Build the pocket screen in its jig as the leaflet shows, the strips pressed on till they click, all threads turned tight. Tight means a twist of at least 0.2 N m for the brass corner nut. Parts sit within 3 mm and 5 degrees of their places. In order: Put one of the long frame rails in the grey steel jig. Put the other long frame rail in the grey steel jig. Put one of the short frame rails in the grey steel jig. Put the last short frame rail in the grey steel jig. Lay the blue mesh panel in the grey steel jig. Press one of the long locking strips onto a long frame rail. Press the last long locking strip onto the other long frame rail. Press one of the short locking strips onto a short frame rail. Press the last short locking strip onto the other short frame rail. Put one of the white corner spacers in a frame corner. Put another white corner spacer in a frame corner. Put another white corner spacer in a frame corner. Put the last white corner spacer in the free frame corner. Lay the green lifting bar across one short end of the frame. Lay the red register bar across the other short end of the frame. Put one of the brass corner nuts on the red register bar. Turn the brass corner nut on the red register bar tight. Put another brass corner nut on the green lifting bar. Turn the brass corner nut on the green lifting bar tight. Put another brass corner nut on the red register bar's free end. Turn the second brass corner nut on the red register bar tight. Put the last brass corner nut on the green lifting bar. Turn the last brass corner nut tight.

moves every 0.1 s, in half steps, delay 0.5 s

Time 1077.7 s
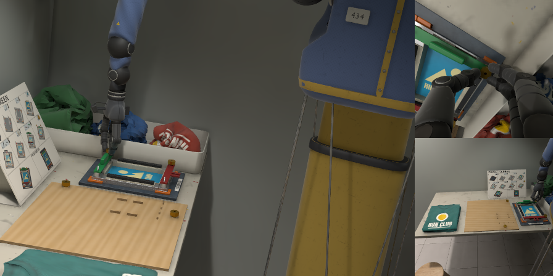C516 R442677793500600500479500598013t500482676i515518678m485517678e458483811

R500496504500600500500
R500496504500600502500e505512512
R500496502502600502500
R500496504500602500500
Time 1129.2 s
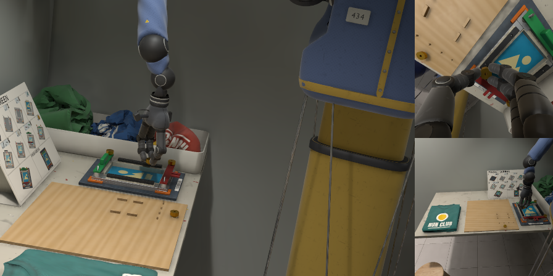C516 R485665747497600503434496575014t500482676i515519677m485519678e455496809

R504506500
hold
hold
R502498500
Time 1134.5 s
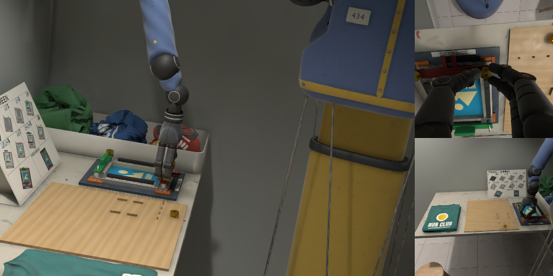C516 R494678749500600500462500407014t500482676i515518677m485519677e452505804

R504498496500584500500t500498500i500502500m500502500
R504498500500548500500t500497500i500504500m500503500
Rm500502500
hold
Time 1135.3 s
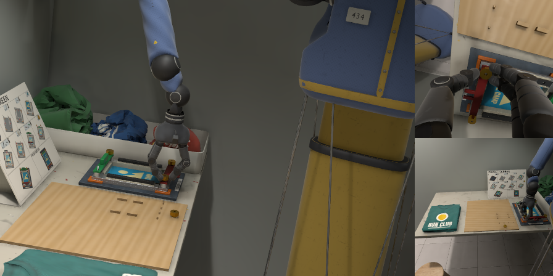C516 R495678747500600500400500490021t500479677i515522677m485522678e452506804

R500496504500402500500t500498500e503500508
R500498504500402500500
R500498502500402500500
R500498502500402500500
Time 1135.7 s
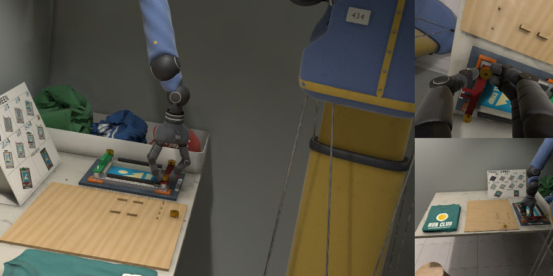C516 R495678748500600500407500463022t500478677i515522677m485523678e452505804

R498498502500402500500
R498498500500402500500
R498498500500402500500m500501500
R500498500500402500500
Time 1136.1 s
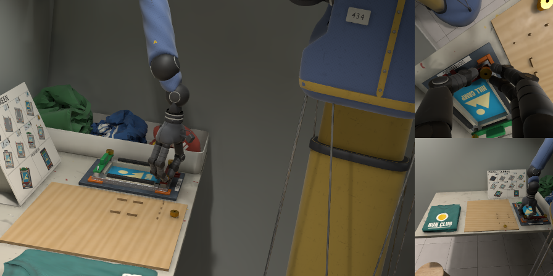C516 R494678749500600500453500412023t500476677i515523677m485522678e452505804

R500496500500402500500i500500501
R500496498500402500500e503502508
R500498498500402500500
R500498496498402502500
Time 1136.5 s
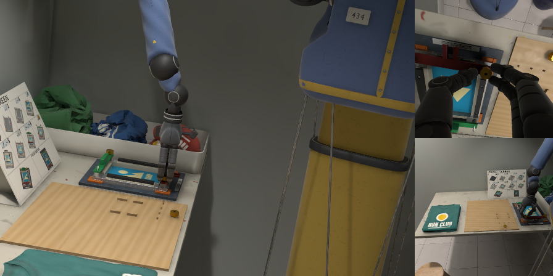C516 R493678749500600500522500402024t500476677i515523677m485522678e452504804

R502498500500402502500
R500498496500402500500
R502498498500400500500
R502498498500400500500
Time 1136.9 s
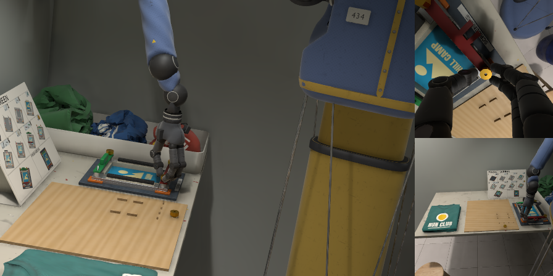C516 R493678748500600500580500440024t500476677i515523678m485523678e452505804

R504498498500402500500
R504498498500402500500
R504496498500402502500
R506496500500402502500
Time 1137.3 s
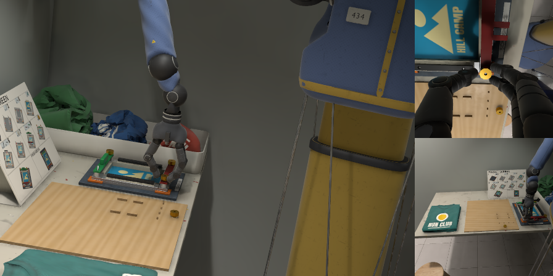C516 R492678748500600500600500507024t500476677i515523678m485523678e452505803

R506498500500402500500e500502502
R504498500500402500500
R504498500500402500500
R506498502500402500500
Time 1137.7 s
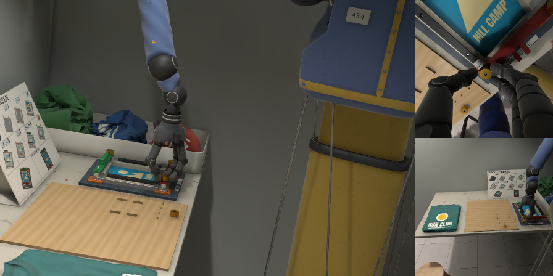C516 R493678747500600500571500571024t500476677i515523678m485523678e451505802

R506498502500402500500
R504498502500402500500
R504498502500400500500t500504500i500495500m500496500
R504498502500402500500t500505500i500494500e503498508
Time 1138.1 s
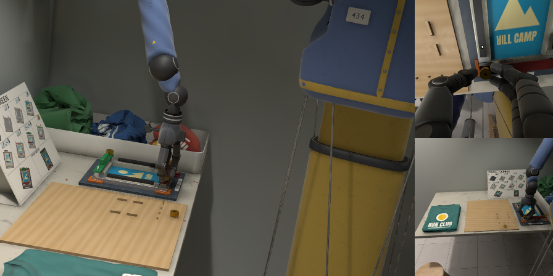C516 R493678747500600500507500600024t500476677i515523678m485523678e451505802

R504496502500402500500t500505500m500496500
R502496502500422500500t500500499i500499499m500495500
R502498504500460500500t500503499i500498499m500499500
Rt500507498i500495498m500497499
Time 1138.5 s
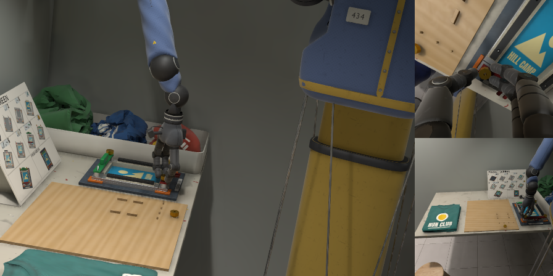C516 R494678747500600500441500580023t500477677i515522678m485523678e451505802

Rt500512496i500491497m500495497
Rt500513495i500491497m500493497
R502498500500522500500t500511496
R502496500500560500500t500511496
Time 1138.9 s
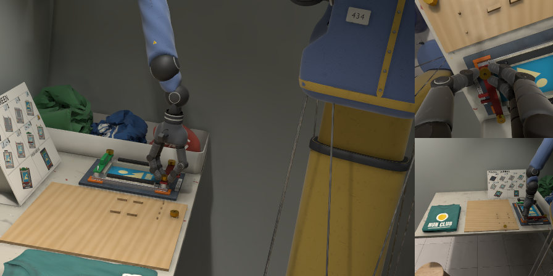C516 R494678747500600500408500539017t500479677i515518678m485518678e451505802

R500496500500588500500
R500498500500598500500
R500496500500598500500
R500496500500598500500
R500498500500598502500
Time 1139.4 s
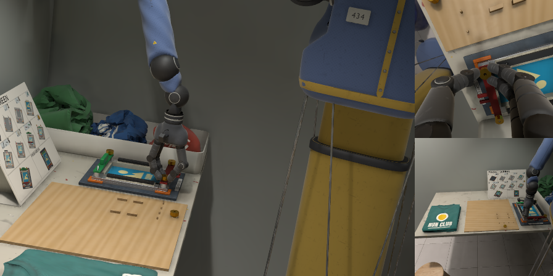C516 R494678747500600500413500549014t500481676i515516678m485518677e451505802

R500496500500598502500e503500508
R500496500500598500500
R500496500500600500500
R502496504500600500500
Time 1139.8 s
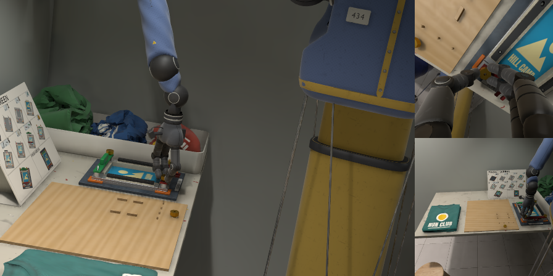C516 R494678747500600500465500594014t500481676i515516678m485518677e451505802

R502496504500598500500
R502496502500598500500
R502496502500598500500
R502496502500598500500
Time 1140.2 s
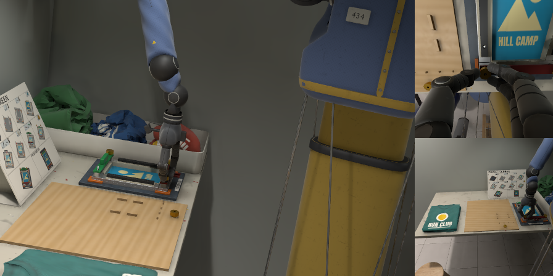C516 R493678747500600500534500594013t500481676i515517678m485518677e452505803

R502496502500600500500e502500506
R502496502500600500500
R502496502500598500500
R502496504500598500500
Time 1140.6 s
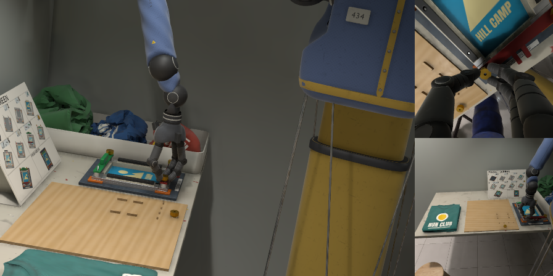C516 R493678747500600500587500549013t500481676i515517678m485518677e452505803

R504496502500598500500
R504496502500598500500
R504496502500598500500e502500506
R504496502500600500500
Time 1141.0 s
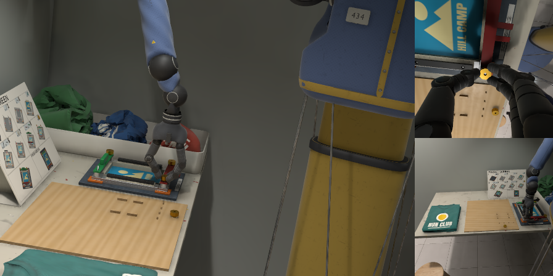C516 R493678748500600500598500480013t500481676i515517678m485518677e452505803

R504496502500600500500
R504496502500598500500
R504496500500598500500
R504496500500598500500
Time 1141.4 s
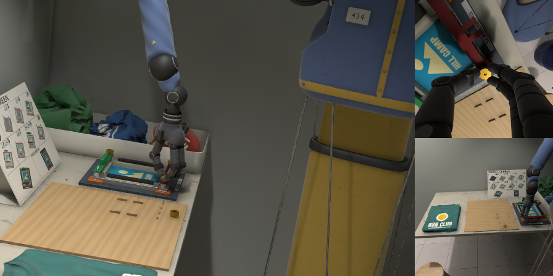C516 R493678748500600500562500421013t500481676i515517678m485518677e452505803

R502496500500600500500e503504508
R502496500500600500500
R502496500500598500500
R502496500500598500500t500506498i500496499m500497499
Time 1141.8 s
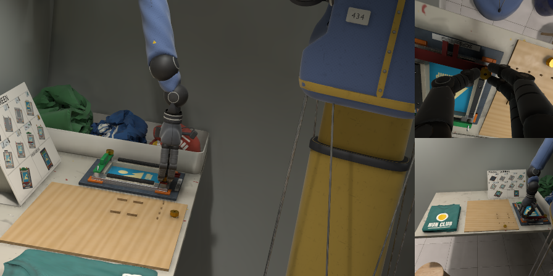C516 R494678748500600500495500400013t500481676i515517678m485518677e452505803

R502496500500598500500t500501500i500500501m500501500
R502496500500592500500t500499500i500502500m500502500
R502496500500560500500t500498500i500503500m500503500
Rt500497499i500503499m500503500
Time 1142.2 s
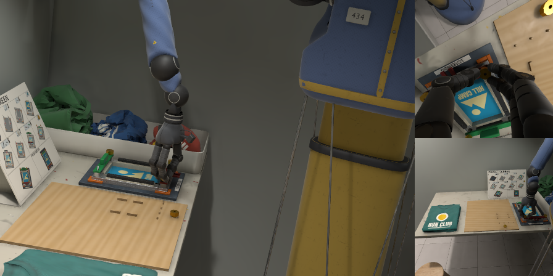C516 R494678748500600500431500428013t500481676i515517678m485518677e452506804

R502498502500504500500m500502500
Ri500502499
Ri500501500
hold
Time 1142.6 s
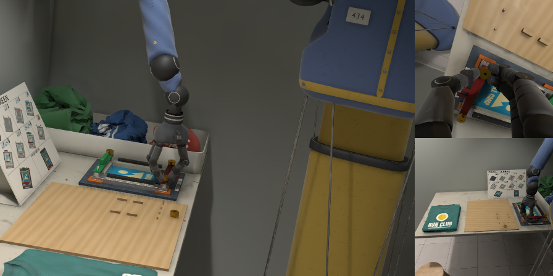C516 R494678747500600500401500486017t500479677i515518679m485519677e452505804

hold
Ri500501500
R504498500t500499500m500501500
hold
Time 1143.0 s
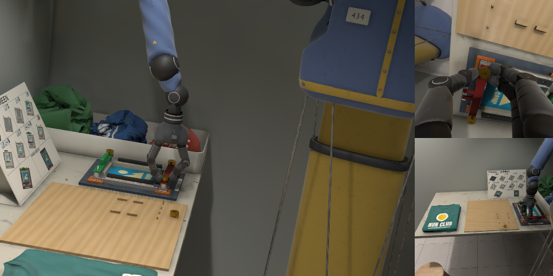C516 R494678748500600500400500490022t500477676i515522678m485521677e452505804

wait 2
R502498500500460502500
R502498502500420502500
R500498502500402500500
R500496504500402500500e503498508
R500496504500402500500
R502498502500402500500
R502498502500402500500
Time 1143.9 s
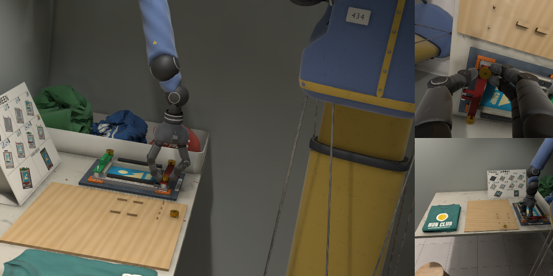C516 R494678747500600500404500472024t500476676i515522678m485522677e452506803

R500498500500402500500
R500498500500402502500
R500498500500402502500
R500496500500402500500
